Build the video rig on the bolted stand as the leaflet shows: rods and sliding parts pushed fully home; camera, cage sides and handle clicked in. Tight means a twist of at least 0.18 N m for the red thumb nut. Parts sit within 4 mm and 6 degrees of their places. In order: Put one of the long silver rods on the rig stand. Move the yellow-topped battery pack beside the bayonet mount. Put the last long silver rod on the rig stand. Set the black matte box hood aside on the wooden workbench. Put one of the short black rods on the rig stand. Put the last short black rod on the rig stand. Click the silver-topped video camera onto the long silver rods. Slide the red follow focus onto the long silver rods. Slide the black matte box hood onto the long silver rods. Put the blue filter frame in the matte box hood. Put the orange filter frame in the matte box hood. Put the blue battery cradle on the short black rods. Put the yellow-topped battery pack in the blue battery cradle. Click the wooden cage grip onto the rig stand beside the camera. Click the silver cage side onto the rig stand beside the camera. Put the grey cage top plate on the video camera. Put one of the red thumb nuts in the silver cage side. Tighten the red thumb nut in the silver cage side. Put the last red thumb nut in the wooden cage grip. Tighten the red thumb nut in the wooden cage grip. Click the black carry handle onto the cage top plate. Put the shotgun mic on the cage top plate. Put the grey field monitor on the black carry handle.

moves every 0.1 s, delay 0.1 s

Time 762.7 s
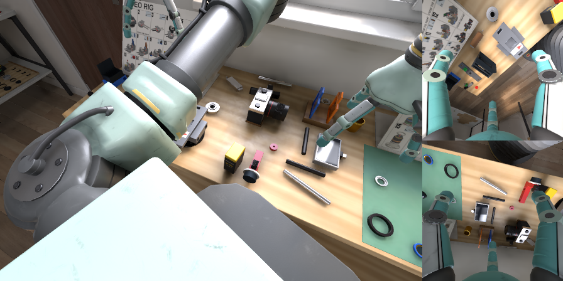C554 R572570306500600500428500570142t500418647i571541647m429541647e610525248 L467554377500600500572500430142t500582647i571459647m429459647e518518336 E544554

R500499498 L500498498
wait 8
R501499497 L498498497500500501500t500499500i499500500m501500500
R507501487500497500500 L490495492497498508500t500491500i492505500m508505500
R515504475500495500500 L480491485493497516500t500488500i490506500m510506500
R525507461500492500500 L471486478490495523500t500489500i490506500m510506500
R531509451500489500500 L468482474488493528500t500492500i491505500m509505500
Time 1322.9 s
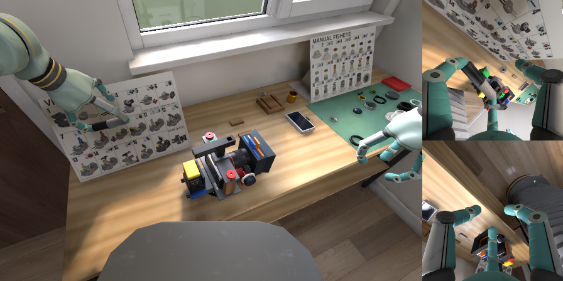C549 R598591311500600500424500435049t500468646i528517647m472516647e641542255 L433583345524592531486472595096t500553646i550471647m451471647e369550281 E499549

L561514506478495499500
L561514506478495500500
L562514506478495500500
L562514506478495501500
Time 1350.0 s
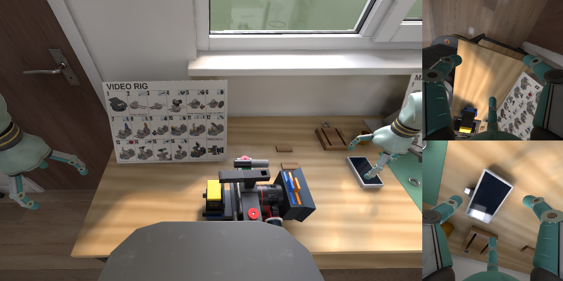C549 R635634343500600500400500500117t500433646i558534647m443533647e633557274 L399606309500600500423500564119t500567646i558466647m442466647e356550252 E499549

R500510498500500500500
R500522497500501500500
R500530497
R501530498500501500500
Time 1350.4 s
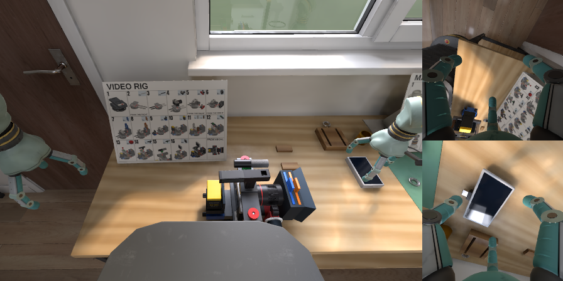C549 R635639342500600500400500500117t500433646i558534647m443533647e633559274 L399606309500600501423500564119t500567646i558466647m442466647e356550252 E499549

R501527499
R500523499
R499514499
hold
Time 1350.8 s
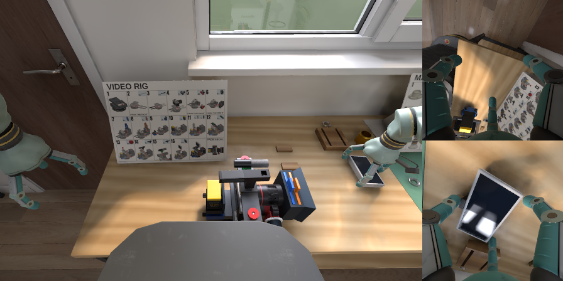C549 R636647342501600500400501501120t500429645i558534647m443533647e631563276 L399606309500600501423500564119t500567646i558466647m442466647e356551252 E499549

Rt500506502
Rt500507502
R499505498t500509503
Rt500510503
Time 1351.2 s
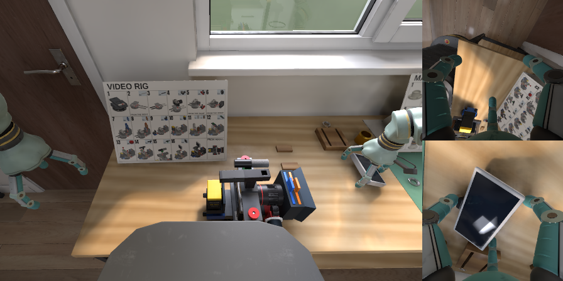C549 R636648343503600501400503501121t500428645i558534647m443533647e631564277 L399606309500600501423500564119t500567646i558466647m442466647e356551253 E499549

Rt500511503
R498505498t500511502
Rt500511502
R497504498t500512502
R497499498t500512502
R497492498t500513502
R498486498
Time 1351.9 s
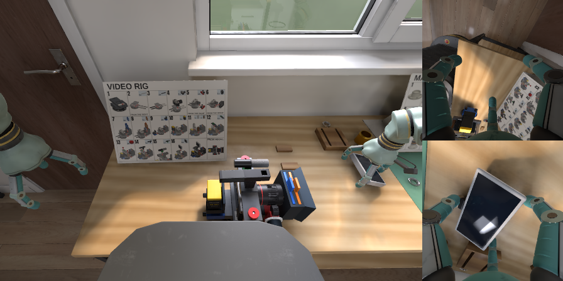C549 R636648343503600501400503501118t500432646i558534647m443533647e631564277 L399606309500600501423500564119t500567646i558466647m442466647e356551253 E499549

R498483498
R499486498
Rt500497500
Rt500492499
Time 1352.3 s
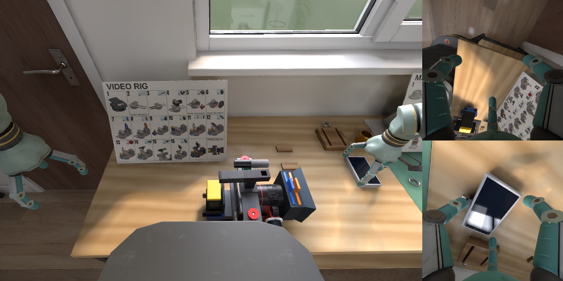C549 R635643342501600500400501501112t500442648i558534647m442533647e632562275 L399605309500600500423500564119t500567646i558466647m442466647e356550252 E499549

Rt500492499
hold
hold
R499505500
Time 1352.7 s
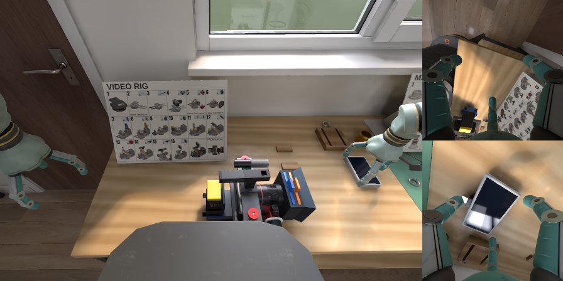C549 R635643342500600500400500501117t500434647i558534647m442533647e632561275 L399605309500600501423500564119t500567646i558466647m442466647e356550252 E499549

R497511501500501500500
R496516501
R496516501
R497512500
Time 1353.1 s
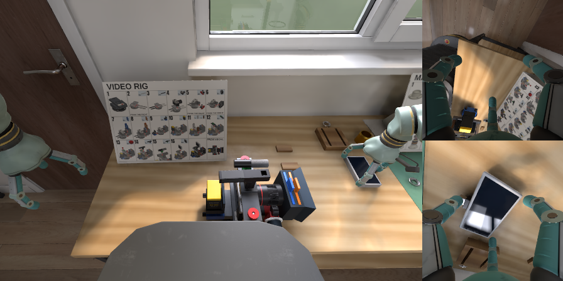C549 R634646343500600500400500502118t500433647i558534647m442533647e631563276 L399605309500600501423500564119t500567646i558466647m442466647e356550252 E499549

Rt500502500
Rt500505501
Rt500506502
Rt500508502
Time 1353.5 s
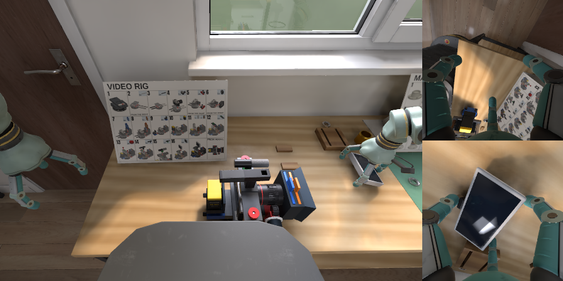C549 R635648343502600500400502502121t500428645i558534647m442533647e631564277 L399606309500600501423500564119t500567646i558466647m442466647e356551253 E499549

Rt500509502
Rt500510502
Rt500510502
Rt500511503
R498504499t500512503
R498502499
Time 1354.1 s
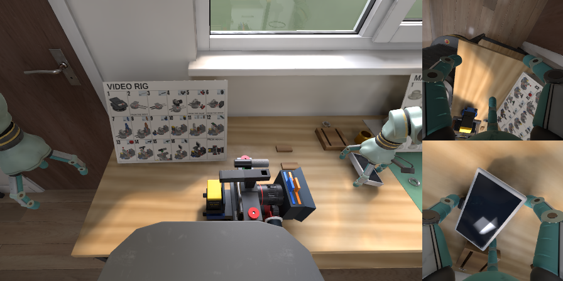C549 R635648343503600500400503502120t500429646i558534647m442533647e631564277 L399606309500600501423500564119t500567646i558466647m442466647e356551253 E499549

R498501499t500512502
R497499499t500512502
R498497498t500510501
R498495498
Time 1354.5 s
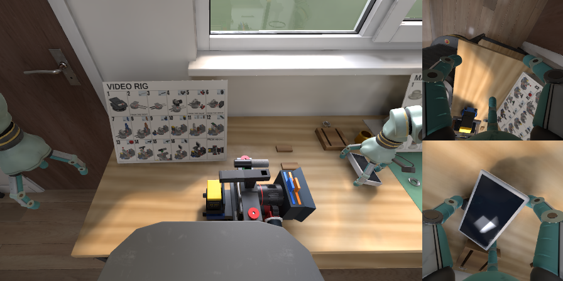C549 R634647343502600500400502502117t500435647i558534647m442534647e631564277 L399606309500600500423500564119t500567646i558466647m442466647e356551253 E499549

R499494498500500502500
R499492498t500504500
R500488498t500502500
R500480499t500501500m501498500e502488500
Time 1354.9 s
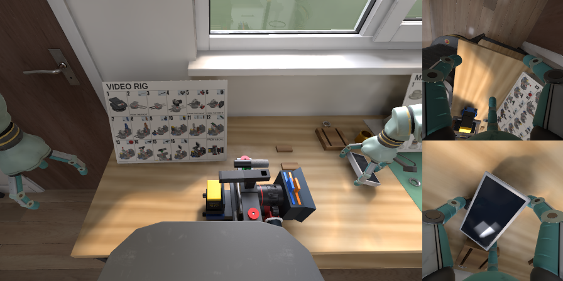C549 R634646343501600500400501502115t500439648i558534647m441535647e631563276 L399605309500600500423500564119t500567646i558466647m442466647e356550252 E499549

R500473499t500499500m501498500
R500469499t500495499m500499500
R500470499t500494499
R500479499m500501500
